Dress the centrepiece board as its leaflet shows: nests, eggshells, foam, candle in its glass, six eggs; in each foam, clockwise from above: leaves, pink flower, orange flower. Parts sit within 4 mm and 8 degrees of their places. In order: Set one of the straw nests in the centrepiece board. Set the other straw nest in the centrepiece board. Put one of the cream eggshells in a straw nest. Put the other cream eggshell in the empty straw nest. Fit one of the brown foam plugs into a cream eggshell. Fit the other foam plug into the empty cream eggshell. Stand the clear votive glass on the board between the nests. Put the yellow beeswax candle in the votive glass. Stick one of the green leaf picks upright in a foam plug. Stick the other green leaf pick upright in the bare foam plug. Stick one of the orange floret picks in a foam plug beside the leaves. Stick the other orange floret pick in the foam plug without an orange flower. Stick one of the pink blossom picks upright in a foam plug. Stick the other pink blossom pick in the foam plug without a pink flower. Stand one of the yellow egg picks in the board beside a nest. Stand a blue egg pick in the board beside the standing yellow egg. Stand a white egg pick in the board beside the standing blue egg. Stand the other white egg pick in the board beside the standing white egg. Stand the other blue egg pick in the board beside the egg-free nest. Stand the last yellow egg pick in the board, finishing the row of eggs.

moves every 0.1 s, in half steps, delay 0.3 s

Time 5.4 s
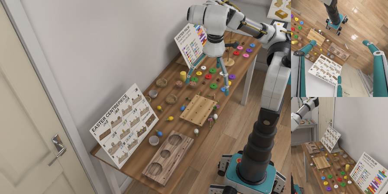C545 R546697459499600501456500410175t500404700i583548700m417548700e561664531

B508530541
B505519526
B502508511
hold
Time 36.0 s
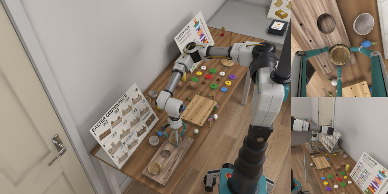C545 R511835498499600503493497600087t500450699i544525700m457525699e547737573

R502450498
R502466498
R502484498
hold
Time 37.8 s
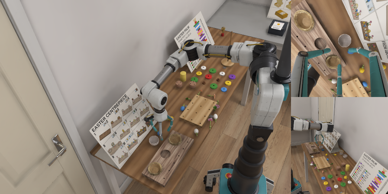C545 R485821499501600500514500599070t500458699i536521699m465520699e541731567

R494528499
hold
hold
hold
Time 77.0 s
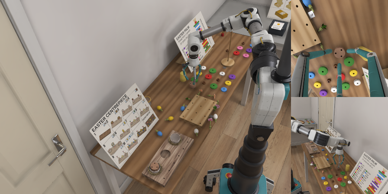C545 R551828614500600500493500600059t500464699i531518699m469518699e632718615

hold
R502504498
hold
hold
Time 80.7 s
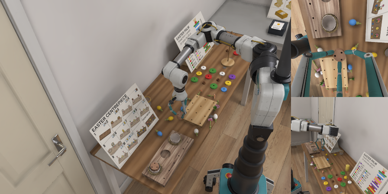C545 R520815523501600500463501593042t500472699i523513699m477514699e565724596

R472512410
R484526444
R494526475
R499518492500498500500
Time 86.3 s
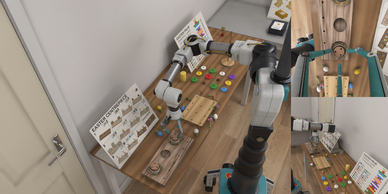C545 R511816499500600500454500589066t500460699i534520700m466520699e548726578

R513362504500544500500
R512364508500550500500
R505368519500554500500
R497376531498556500500
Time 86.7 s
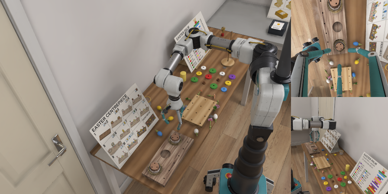C545 R513791500499600500476500597068t500460699i535520699m465520699e549714581

R487390551498558500500
R476406569498560498500e543454539
R465428587498560498500
R456446597498562500500
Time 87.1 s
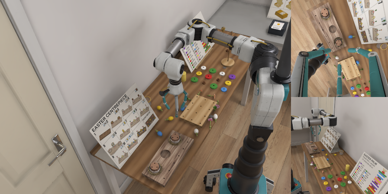C545 R513769505498600499511501599068t500460699i535520699m465520699e553704585

R453468604500562500500
R449482604500564500500
R447496605498564500500
R447506603498564500500
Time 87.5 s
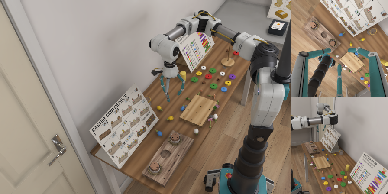C545 R505758522498600498547503588068t500460699i535520699m465520699e561699592

R447520603498564500500
R448532598498564498500
R448546595498564498500
R449558588500562500500
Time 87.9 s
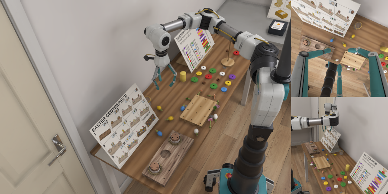C545 R496759541498600496578504563068t500460699i535520699m465520699e567701597

R451572580500562500500
R456584573498560500500
R459594564498560500500
R461602556498558500500e491540495
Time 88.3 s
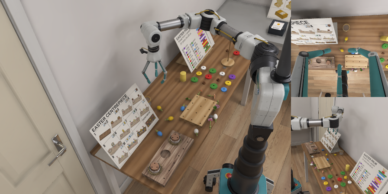C545 R486769558498600496596503528068t500460699i535520699m465520699e568705598

R464610547498554500500
R465616545498552500500
R465620543498548500500
R467622542500544500500
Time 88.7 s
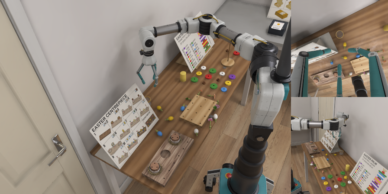C545 R479788569497600495600502491068t500460699i535520699m465520699e566713598

R472618535500536500500
R479608528500528500500
R487588517500518502500
R495564507500510502500
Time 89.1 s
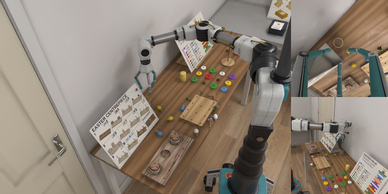C545 R473807576497600494594501467068t500460699i535520699m465520699e562723594

R500534500
R502512498
R502500498
hold
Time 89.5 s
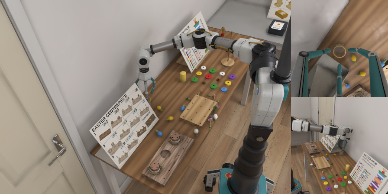C545 R470824580496600494590501457068t500460699i535520699m465520699e560730591

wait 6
R502494498
hold
hold
hold
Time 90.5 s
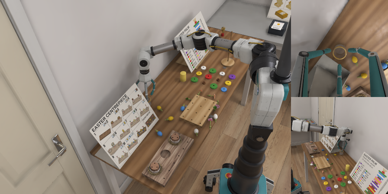C545 R470824580496600494590501457068t500460699i535520699m465520699e560730591

R501512496
R501526494
R501536492
R499536494
R501532496500502502500
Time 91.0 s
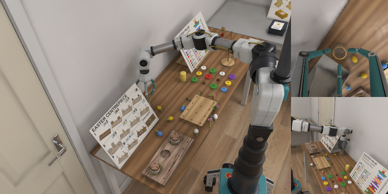C545 R470826579496600494590501457068t500460699i535520699m465520699e560731590

R502522498
R502510500
hold
hold
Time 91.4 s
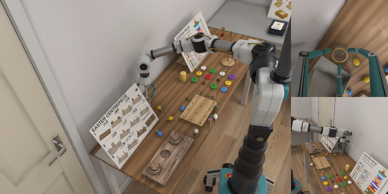C545 R470832579496600494590502456068t500460699i535520699m465520699e559734589

hold
Rt500505500i496498500m504497500
hold
Ri496498500m504498500
Rt500505500i496497500m504498500
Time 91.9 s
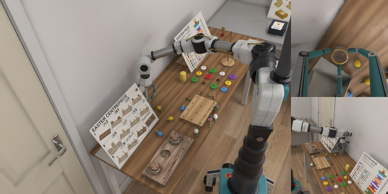C545 R470833579495600494590502456068t500460699i535520699m465520699e559734589

Ri496497500m504498500
Rt500505500i496497500m504498500
Rt500499500i499500500m504498500
Rt500501500i497499500m502499500
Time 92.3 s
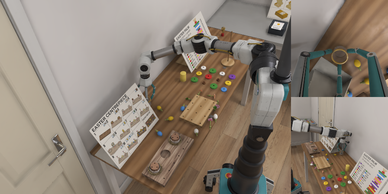C545 R470833579495600494590502456055t500467699i530517700m471517699e559734589

Rt500506499i492495498m507496498
Rt500511498i486492497m512493497
R503488495m513493497
R503472495
R505446491500498500500i488493497m512493497
R509422484500494500500
R515396471502490500500
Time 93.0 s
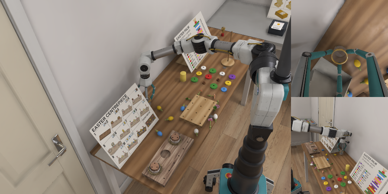C545 R470831579495600494590502456051t500468699i528516700m473516699e560733589

R524376461502486500500
R530364450502482498500
R533360447500478498500e518434521
R533362443500474498500
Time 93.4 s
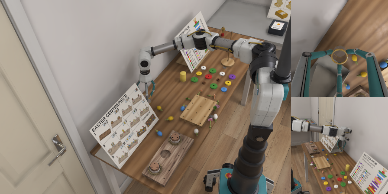C545 R472815575495600495592503461051t500469699i528516700m473516699e562725593

R534364441500472498500
R535368433500470498500
R535376423500470498500
R537388410502468498500
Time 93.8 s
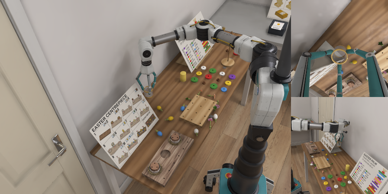C545 R478791566496600495597502475051t500469699i528516700m473516699e565714597

R539400398502466498500
R541416385502464500500
R541432375500464500500
R540450369500464498500
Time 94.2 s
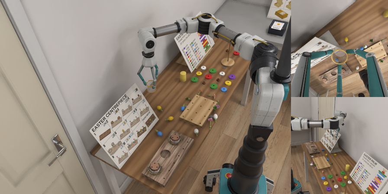C545 R484770551498600495600502494051t500469699i528516700m473516699e564705596

R537466366500464498500e456480457
R537480362500464498500e453486453
R536492358498464498500e450492448
R536504358498464498500
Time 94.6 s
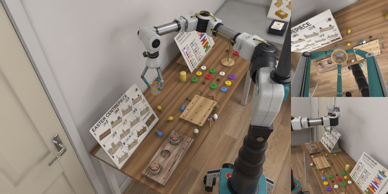C545 R490761532499600495599502514051t500469699i528516700m473516699e558700590

R532518360498464498500
R527536365498464500500
R522558372498464500500
R517582387498466500500
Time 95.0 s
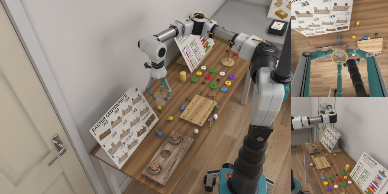C545 R496761507501600495593501536051t500469699i528516700m473516699e548699578

R508604407500468500500
R498622433498470500500
R490634455498472500500
R485642474498474500500
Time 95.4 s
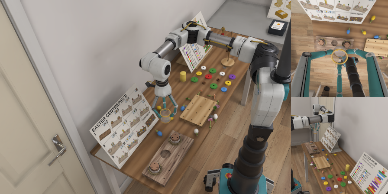C545 R500772485502600494583501555051t500469699i528516700m473516699e538706566

R485644482498476500500
R485640484498480502500
R487628486498484502500
R490608490500488502500
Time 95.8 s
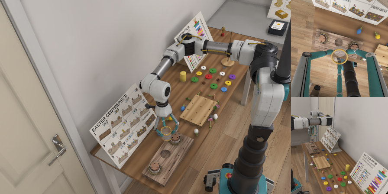C545 R498797477504600494572501569051t500469699i528516700m473516699e535720559

R495582493e499538484
R499552496
R502524498
hold
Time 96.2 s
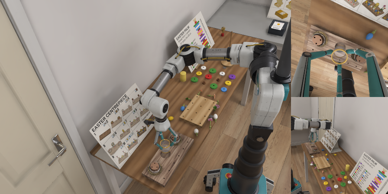C545 R495821475505600495565501576051t500469699i528516700m473516699e535731555

hold
hold
hold
hold
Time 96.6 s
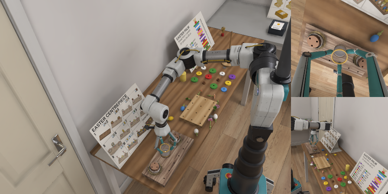C545 R495824475504600494565502576051t500469699i528516700m473516699e535732555

R502496498500498500500
hold
hold
hold
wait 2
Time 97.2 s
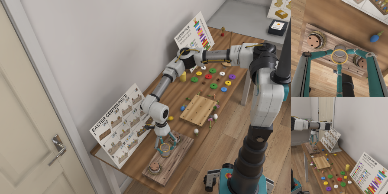C545 R495824475504600494564502577051t500469699i528516700m473516699e535732555

hold
R500500498
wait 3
R502506498
R502516498m512494497
R502524498498500500500
R502526498
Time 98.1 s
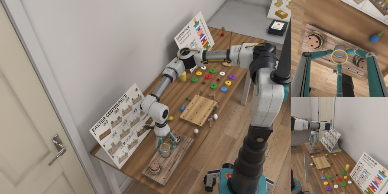C545 R495825475504600494564502577051t500469699i528516700m473516699e535732554

R502522500
R502516498
hold
R502502498
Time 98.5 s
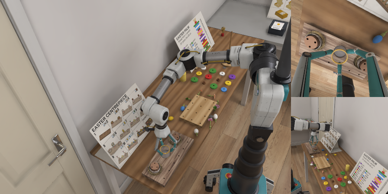C545 R495830475504600493564502577051t500469699i528516700m473516699e536735554

hold
hold
hold
Rt500507499i491495498m509495498
Rt500502499i497498499m503498499
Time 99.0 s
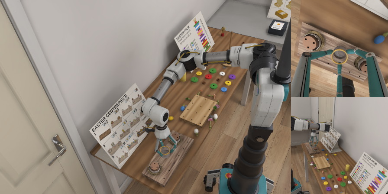C545 R495830475504600493564503577053t500467699i529517700m472516699e536735554

Rt500499500i501500500m499500500
Rt500499500i501501500m499501500
Rt500498500i502501500m499501500
Rt500498500i502501500m498501500
Rt500494500i505503500m495503500
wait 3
R502496498
R502486498
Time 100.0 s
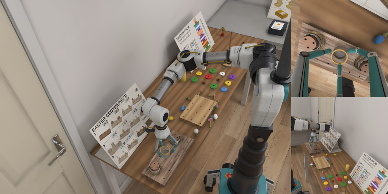C545 R495831475504600493564503577066t500461699i534520700m467519699e536736554

R502472498
R500456498
R500448498
R502450498
R504460497
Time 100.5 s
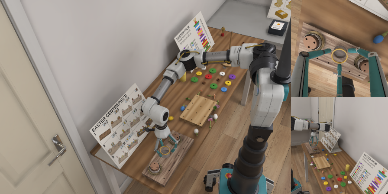C545 R495828475504600493564503577066t500461699i534520700m467519699e536734555

R502474498
hold
hold
hold
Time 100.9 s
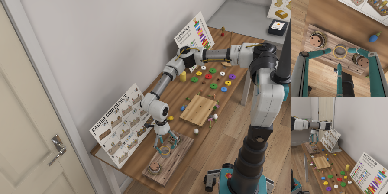C545 R495819475504600493564503577066t500461699i534520700m466519699e535730556

hold
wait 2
B500502496
B501506484
B503512467
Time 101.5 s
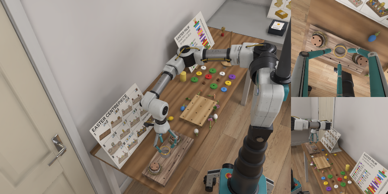C545 R495819475504600493564503577066t500461699i534520700m466519699e535730556

B504517451
B505520440
B506521434
B506521434
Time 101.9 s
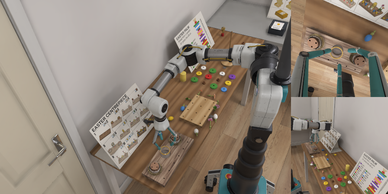C545 R494819484503600493573503569066t500461699i534520700m466519699e541730558

B505520440
B504516450
B503511465
B502505482
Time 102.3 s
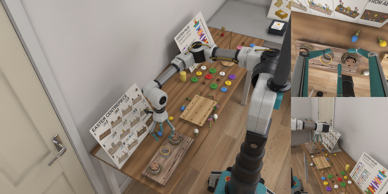C545 R494819497502600493583502556066t500461699i534520700m466519699e555730563

hold
hold
hold
hold
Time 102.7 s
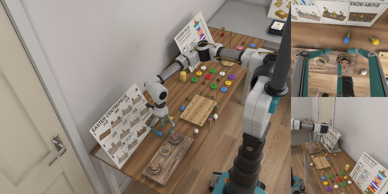C545 R494819502501600492587503550066t500461699i534520700m466519699e560730565

hold
R507496517500502500500t500501500i499499500m501499500
R516494544500504500500
R527492585502508500500t500505499i493496499m506496499
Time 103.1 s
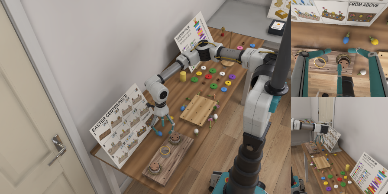C545 R495819503501600492587503550066t500461699i534520700m467519699e560730565

R536490611502512500500t500502500i498499500m502499500
R543488630502516500500t500502500i498499500m502499500
R545486638502518498500t500506500i493496499m507496499
R547486642504522497500t500501500i498499500m502499500
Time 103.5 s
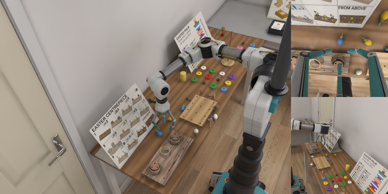C545 R498818515501600493589502546057t500464699i530517699m470517699e568728573

R545486642504524497500i501501500m499501500
R545486640504526499500
R545486638504526499500m497502501
R545486638504526499500
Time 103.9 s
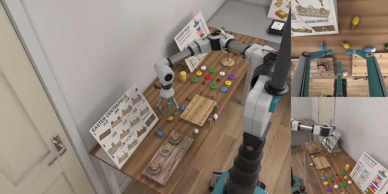C545 R508816544501600494595501532054t500465699i529517699m472516699e584726584

R545486640504528499500e574484530
R545488640504528499500e567482525
R547488640506528499500
R545488638504528499500
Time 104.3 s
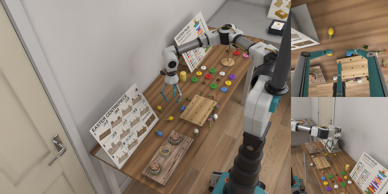C545 R515814567500600495598500518057t500465699i530518699m470518700e599723591

R545486640504528499500
R545488640504526499500
R547490642504524499500
R547492642504522499500
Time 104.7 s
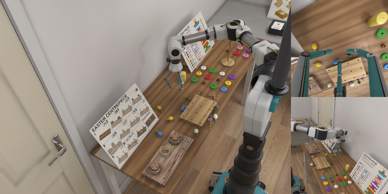C545 R523813593500600497600500501058t500465699i530518699m470518700e610721594

R547494640504520499500
R543502630504516501500
R538512613504512501500
R525526575
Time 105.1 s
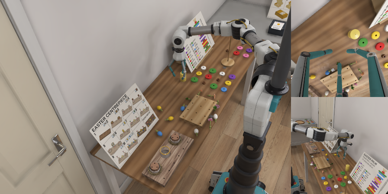C545 R531811619500600498599499487058t500465699i530518699m470518700e615721595

R513534536
R504528510
hold
hold
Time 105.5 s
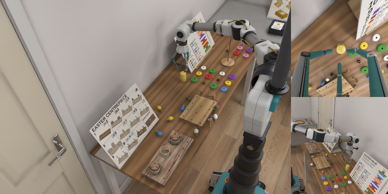C545 R536817635500600500598500481058t500465699i530518699m470518700e614724595

hold
hold
hold
hold
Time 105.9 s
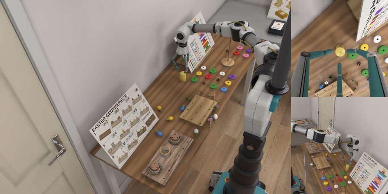C545 R536818635500600500598500481058t500465699i530518699m470518700e614724595

hold
R502496498
hold
R502494500
hold
R502496498
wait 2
R504512497
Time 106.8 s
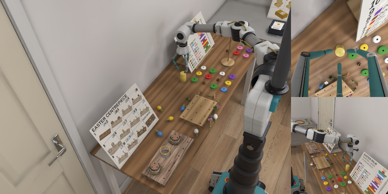C545 R536818636500600500598500481058t500465699i530518699m470518700e614724595

R504528499
R504542499
R502542500500502500500
R502536498
R502526498
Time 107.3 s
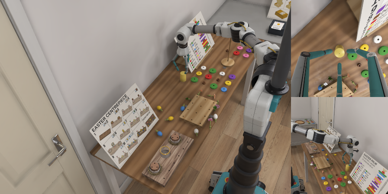C545 R537823636500600500598500481058t500465699i530518699m470518700e614726595

R502512498500500500500
R502504498
hold
hold
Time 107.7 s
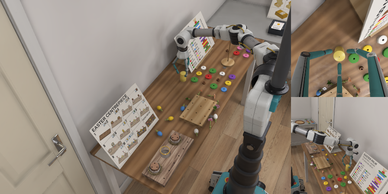C545 R537828636500600500598500481058t500465699i530518699m470518700e612729594

hold
Rt500504501i496498501m505497500
hold
Rt500505500i496497500m505497500
Rt500506500i495497500m505497500
Rt500506500i495497500m505497500
